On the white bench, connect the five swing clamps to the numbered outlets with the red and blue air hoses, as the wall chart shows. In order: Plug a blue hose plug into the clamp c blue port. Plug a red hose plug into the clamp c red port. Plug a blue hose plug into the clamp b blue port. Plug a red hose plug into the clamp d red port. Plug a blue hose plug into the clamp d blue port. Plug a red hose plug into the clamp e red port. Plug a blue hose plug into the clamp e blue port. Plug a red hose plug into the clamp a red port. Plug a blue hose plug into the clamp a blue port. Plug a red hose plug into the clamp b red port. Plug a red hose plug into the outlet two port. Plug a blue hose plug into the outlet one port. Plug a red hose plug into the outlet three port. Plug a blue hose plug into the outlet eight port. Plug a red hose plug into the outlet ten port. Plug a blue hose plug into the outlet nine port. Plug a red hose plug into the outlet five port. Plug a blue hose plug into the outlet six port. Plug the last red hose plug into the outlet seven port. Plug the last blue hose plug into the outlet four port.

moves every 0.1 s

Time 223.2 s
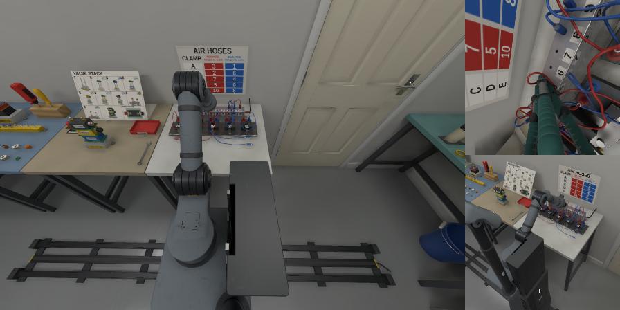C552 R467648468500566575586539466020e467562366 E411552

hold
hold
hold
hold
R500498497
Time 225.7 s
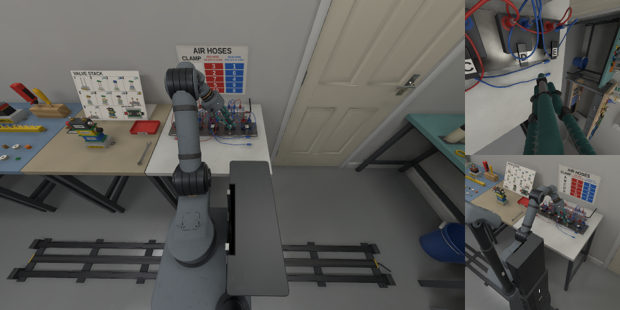C552 R501644415556583499561459568022e464558362 E411552

R516525479480483482500
R515527479485488487500
R515528480492493492500
R513524483497497496500
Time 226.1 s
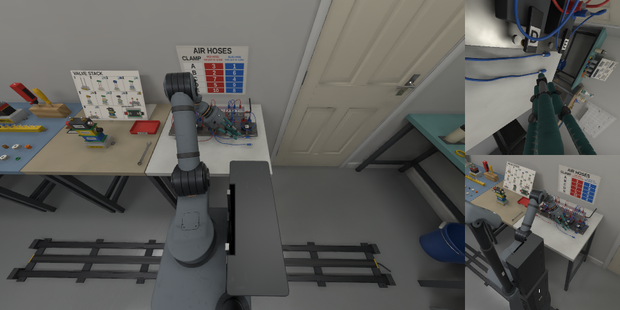C552 R508656407570571495543464583022e461563367 E411552

R509517488499499499500
R503509494
hold
hold
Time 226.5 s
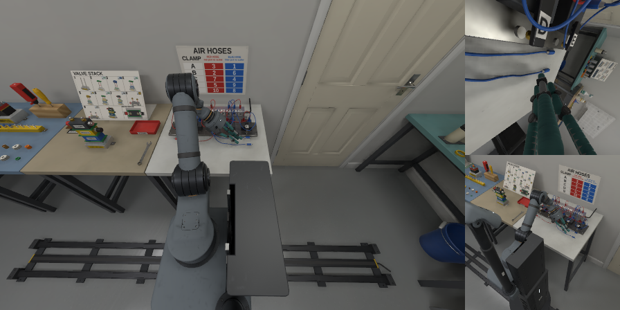C552 R509659404570571495542464583022e461564368 E411552

hold
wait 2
R501499500
hold
hold
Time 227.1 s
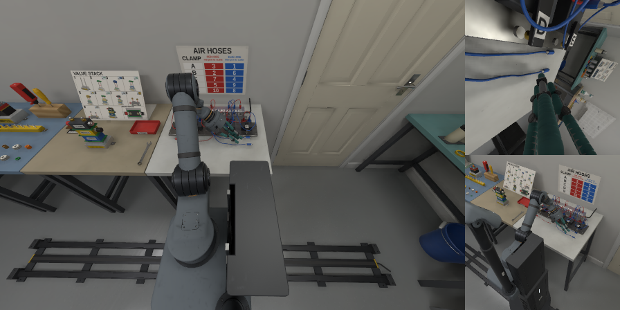C552 R509659404570571495543464583022e461564368 E411552

hold
R519507502499495500500
R537515503499491500500
R537517501500494500500
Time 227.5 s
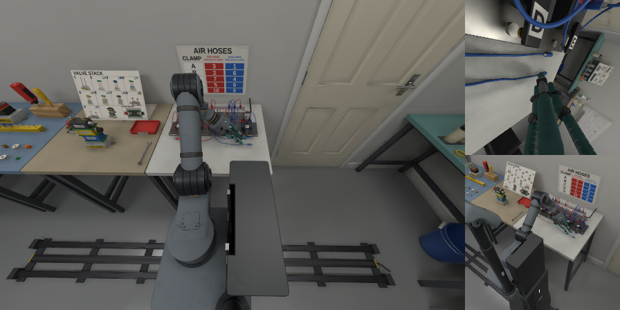C552 R518662405571571499537465586022e467564368 E411552

R524515500
R510513500
R503510500
R501505500
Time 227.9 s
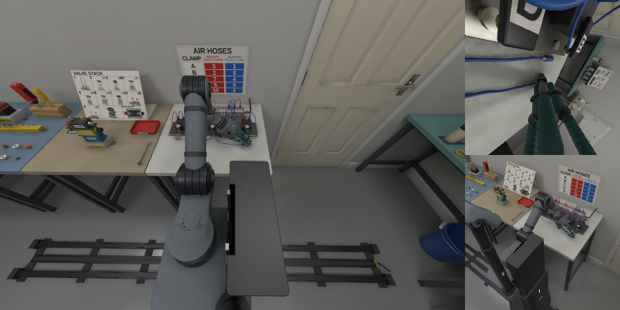C552 R524667405571571500535465587021e471567371 E411552

hold
hold
R501502500500500500490
R501502500500500500490
R501502500499500500490
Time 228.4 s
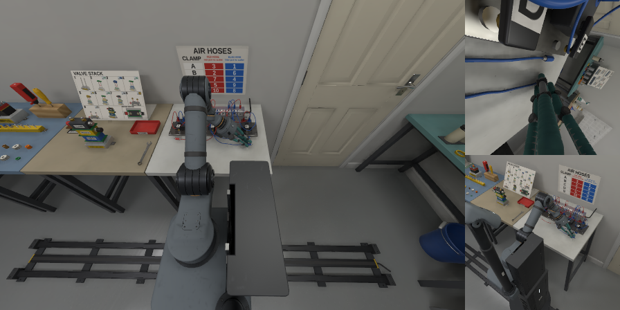C552 R524668405571571500535464587018e471567371 E411552

R501501500499500500482
hold
hold
hold
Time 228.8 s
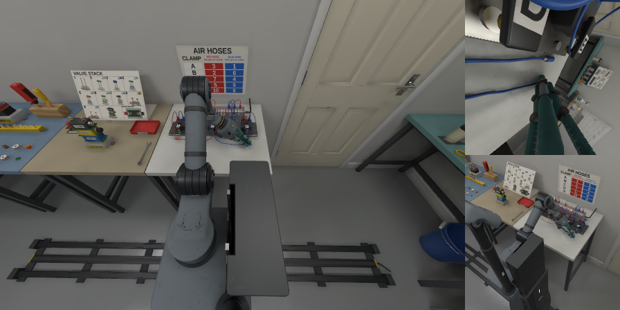C552 R524668405571571500535465587015e471567371 E411552

hold
R500490500
R500479501501501501500
R496469505506505506500
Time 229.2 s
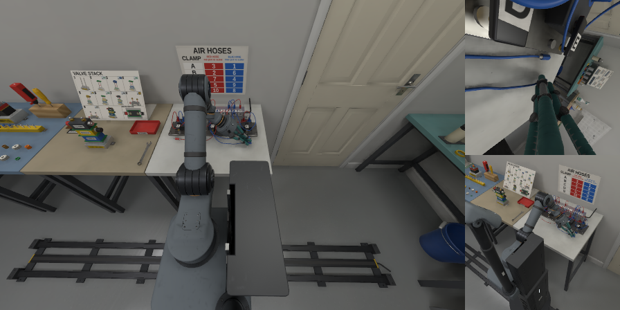C552 R524663405570571500536465586015e471564369 E411552

R493465510511511511500e511476477
R489467516515515515500e514479479
R485470522517517517500
R482472526518518519500
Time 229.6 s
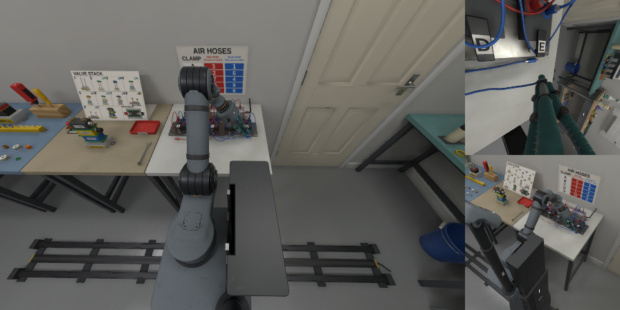C552 R519649412555584504560458569015e475555360 E411552

R481474526519519519500
R481475527520519519500
R479477528519518519500
R478480530519518519500
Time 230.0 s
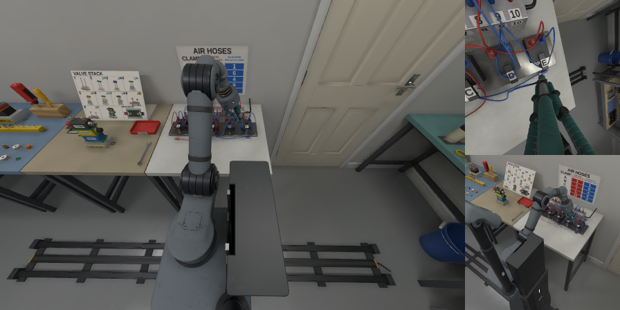C552 R510638423532593516586464536015e479552355 E411552

R477483531519518519500
R476485531520519519500
R475487532520519519500
R474491533520518519500
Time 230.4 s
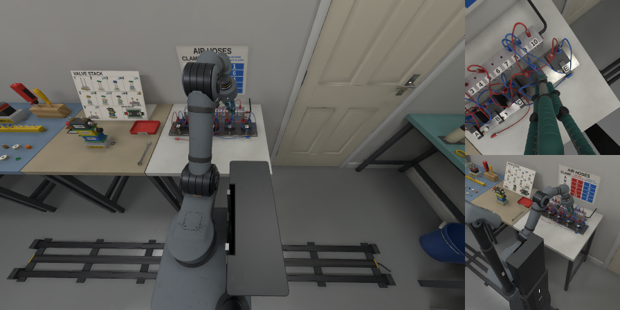C552 R500632437514592536599484502015e481551353 E411552

R473494534520518519500
R473497535519518519500
R472500535519518519500
R470505537519518518500
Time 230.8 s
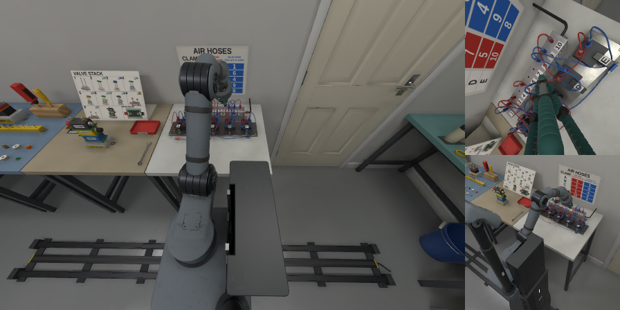C552 R489630452503581559596515475015e478551353 E411552

R470509537518517516500
R475517532512511511500
R481524526505505505500
R488523517
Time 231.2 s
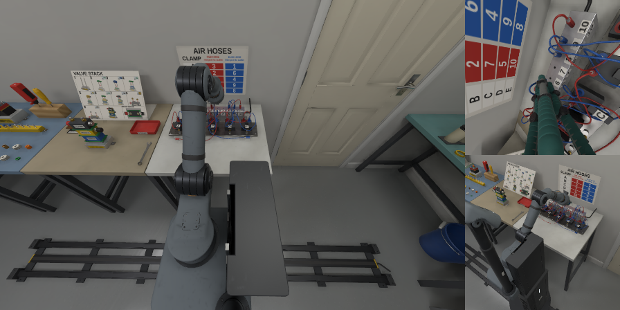C552 R478637465502570572586535464015e473557361 E411552

R493519508501500500500
R497511502
hold
hold
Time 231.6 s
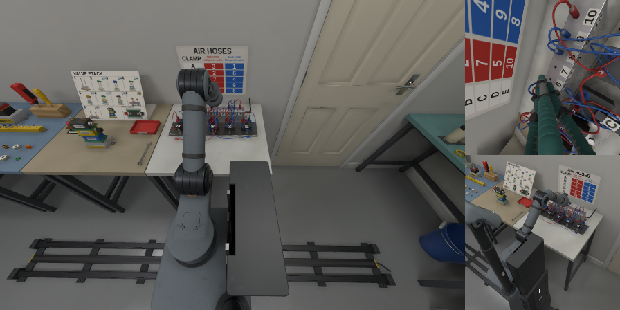C552 R477642467502569572586535464015e472559364 E411552

hold
R500501500
R501503500
R500505500
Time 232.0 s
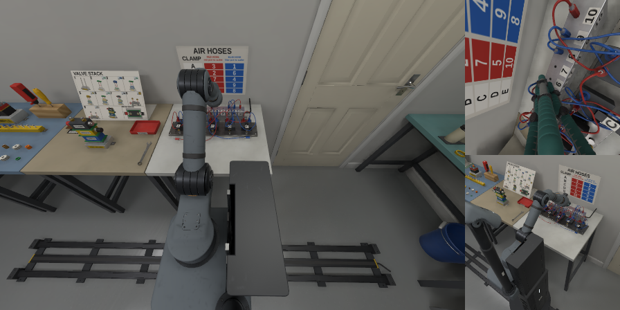C552 R477642467502569572586535464015e472560364 E411552

R500506500500500501500
R499506500
R500506500
R500506500
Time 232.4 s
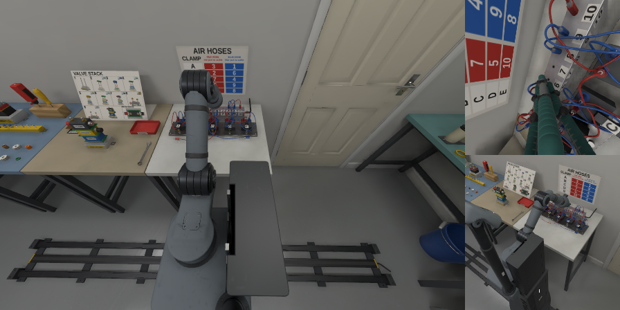C552 R477645468501569572586536464015e474561365 E411552

R500506500
R500505500
R500507500
R500509500
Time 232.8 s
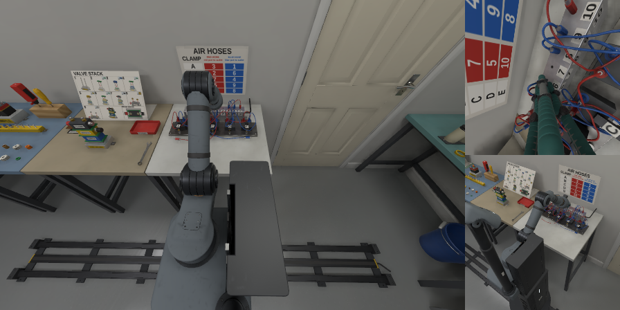C552 R477646468501569573586536464015e475561366 E411552

R500510499
R500512499
R500514499
R500515499
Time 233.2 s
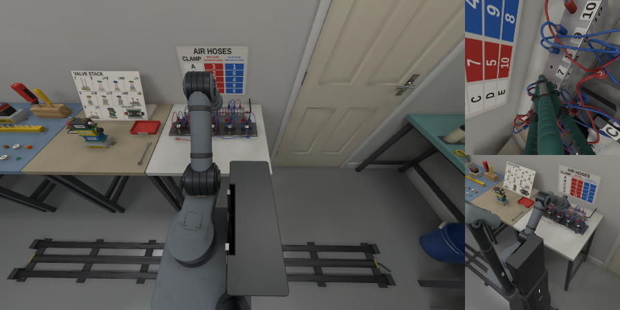C552 R477647468501567574586537465015e476562367 E411552

R500517499
R500519499
R500521499
R500520498
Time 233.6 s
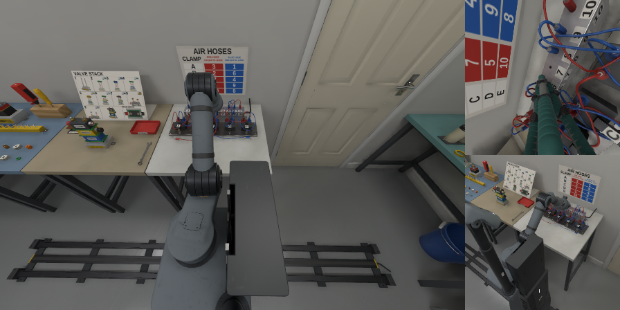C552 R477648468501566575586537465015e476563368 E411552

R500522498
R500524498
R500503503499500500500
hold
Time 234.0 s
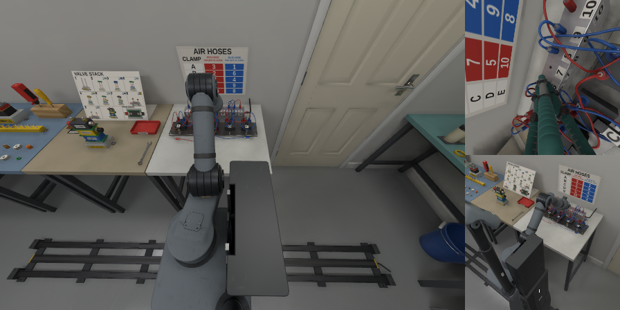C552 R477648468501565576586537466015e477563367 E411552

hold
hold
hold
hold
R500501502
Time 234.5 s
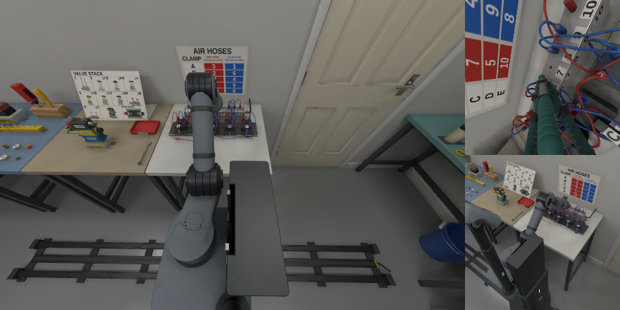C552 R477648468501566575586537466015e477563367 E411552

R500500502
hold
hold
R500499502501500500510
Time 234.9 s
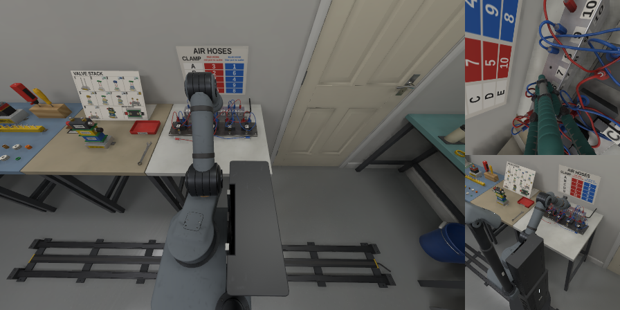C552 R477648468501566575586537466015e477562367 E411552

R500499501501500500506
hold
hold
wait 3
R500498498
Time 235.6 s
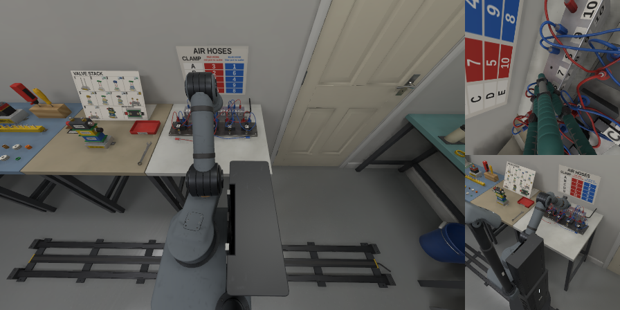C552 R477648468501566575586537466021e477562366 E411552

R500495495
R500491491
R499488487499500500500
R498483483497503503500
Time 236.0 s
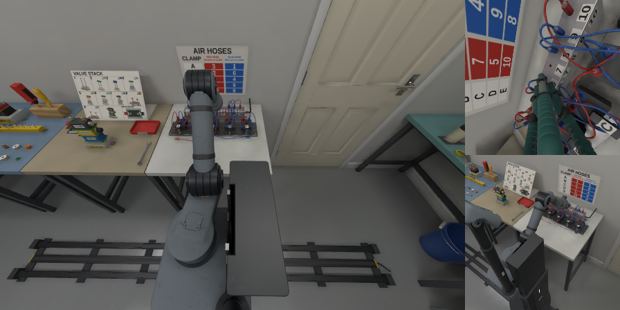C552 R477644464501566575586537466022e477558362 E411552

R496481481495505506500
R492484483493507508500
R491489485492509509500
R490492486491510509500
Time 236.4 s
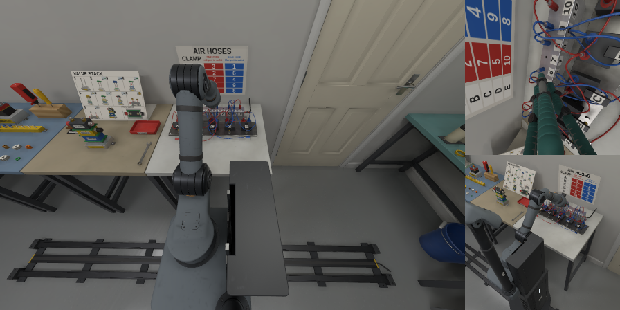C552 R474637457500573569578543454022e469553356 E411552

R490493485490511510500
R487491481487514514500
R483491478485517517500
R479493477484518518500
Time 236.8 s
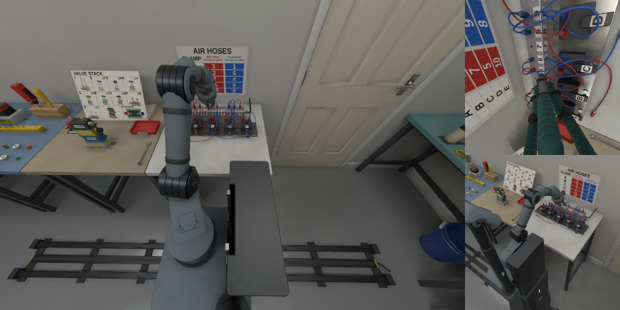C552 R468633449496583555557547433022e463552353 E411552

R478497477483518519500
R478501477483518519500
R479505478483518519500
R479507478483518519500
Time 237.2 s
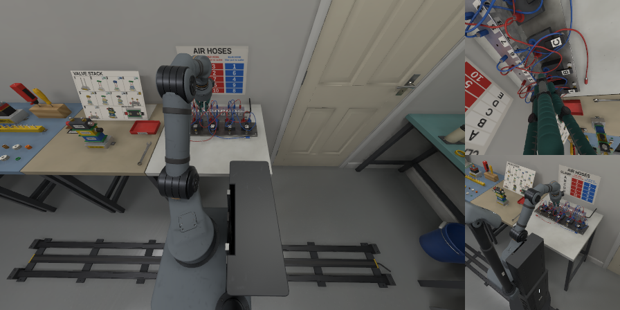C552 R458633439484592536523539411022e463553355 E411552

R480508478484518519500
R481510478484518520500
R482512478484518520500
R482514480484517519500
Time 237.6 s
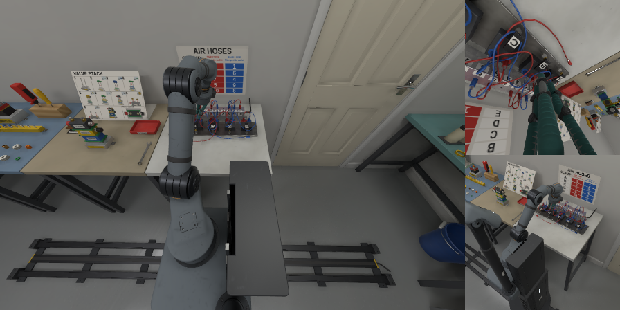C552 R450637429465591522488519402022e466555357 E411552

R482516481483517519500
R482517483484517519500
R483519484484517519500
R483521485484517519500
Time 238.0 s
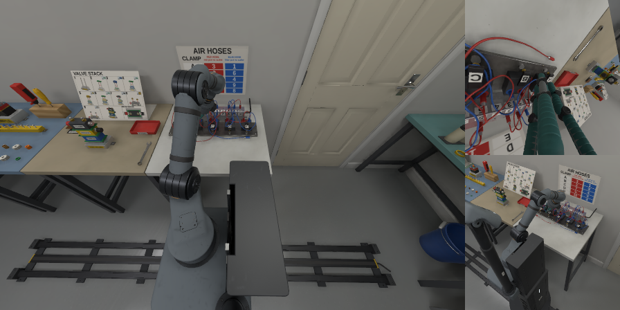C552 R442645422444582512462488408022e470559361 E411552

R483523486486516518500e513512511
R481525487490511512500
R483525488494506506500
R485521490
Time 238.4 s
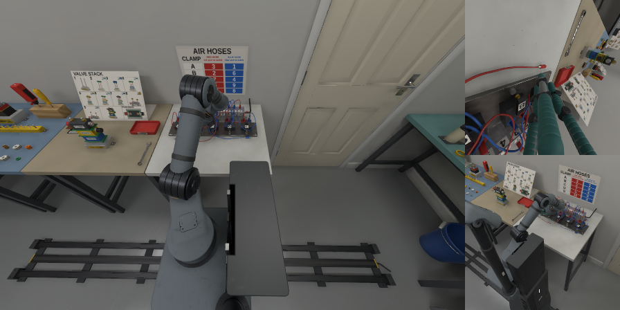C552 R434656416431572511452465420022e473565365 E411552

R490514493500501501500
R496507497
hold
R500500500
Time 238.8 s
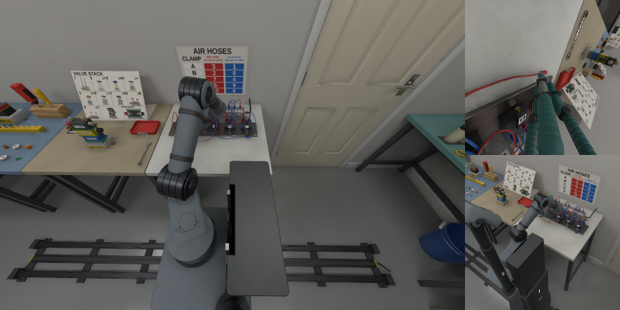C552 R432659414430571512451465420022e471566365 E411552

hold
R496502501500499499500
R483508503500496500500
R472514505500495500500
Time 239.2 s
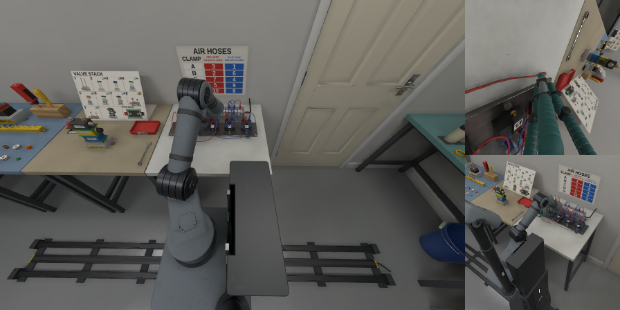C552 R427662415430571509454465418022e469567367 E411552

R473517504500497500500
R481515502
R491511501
R498508501
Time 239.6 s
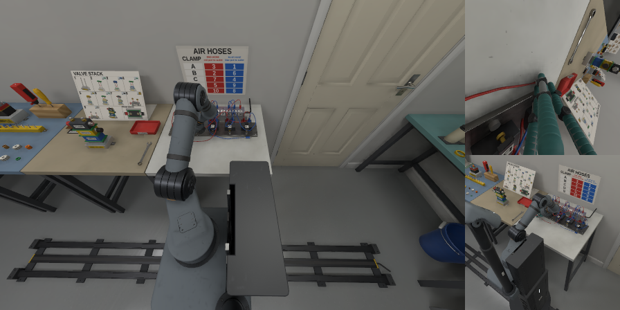C552 R420668416430571507456465418022e464572370 E411552

R500505500
hold
hold
R500503500500500499490
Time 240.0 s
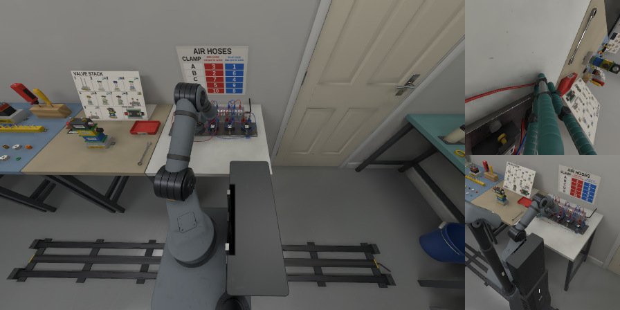C552 R420668417430571508456465418021e464573371 E411552

R500503500500500499490
R500503500500500499479
R499501501500500500500
hold
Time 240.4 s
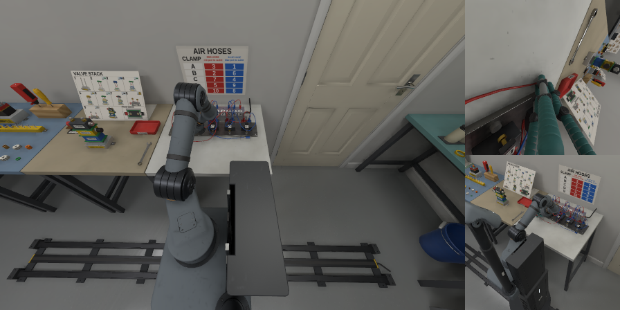C552 R420668416430571508455465418015e464573371 E411552

hold
R500501500
hold
hold
R500491500
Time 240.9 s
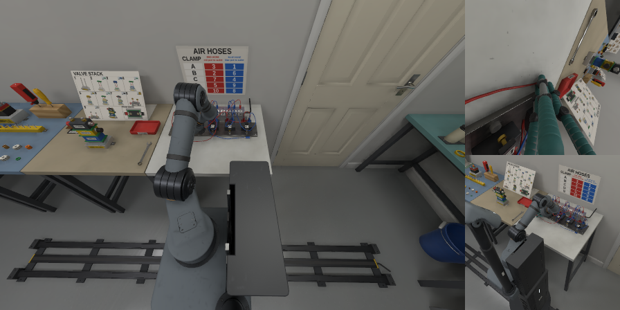C552 R420668416430571508455465418015e464573370 E411552

R500480500501499499500
R502469501504495495500
R504463503508490490500
R510463509512486486500
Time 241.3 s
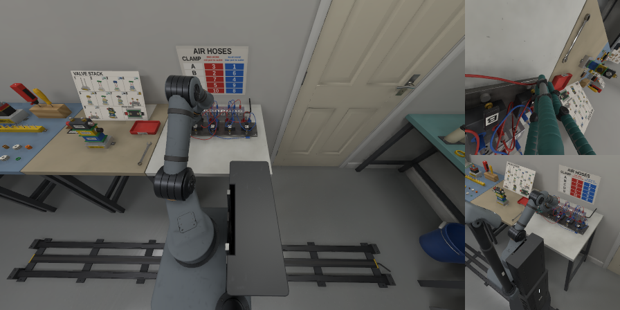C552 R421654417437577508461478411015e462564365 E411552

R517467514514483483500
R523472518515482482500
R526476521516483482500
R527478522516483482500
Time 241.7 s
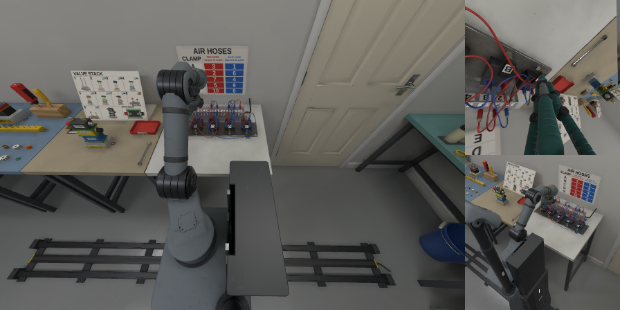C552 R431642425457589514484507402015e459558360 E411552

R528480521516482482500
R529482522516482482500
R529484523517483482500
R530487524517483482500
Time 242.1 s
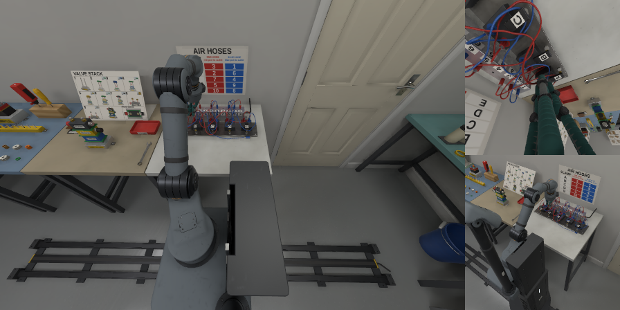C552 R444634435477593527515531406015e459555357 E411552

R531489523516483481500
R532491524516482481500
R532492525516482482500
R534495525516483482500
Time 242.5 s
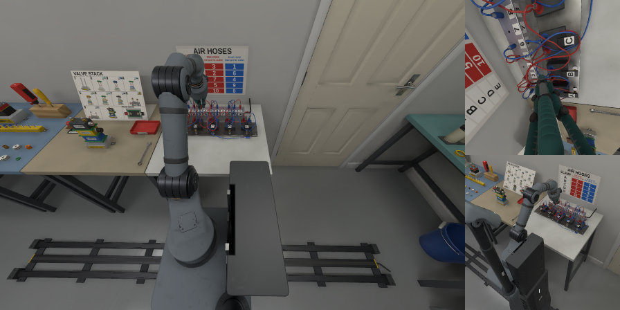C552 R458631446493589545550542424015e459553355 E411552

R534496525517483482500
R534498525517483482500
R535501526516483482500
R537506528515484483500
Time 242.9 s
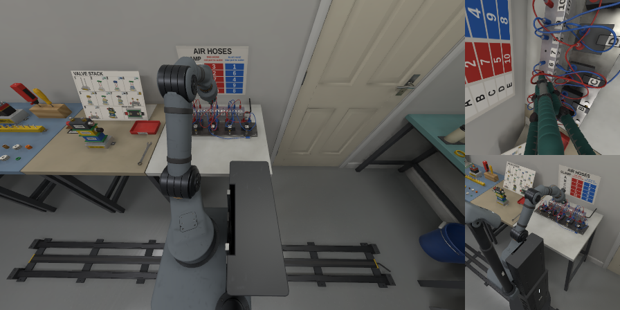C552 R473630457501576565578540451015e464552354 E411552

R537511529514485485500
R533518525509491491500
R526523518
R513522511
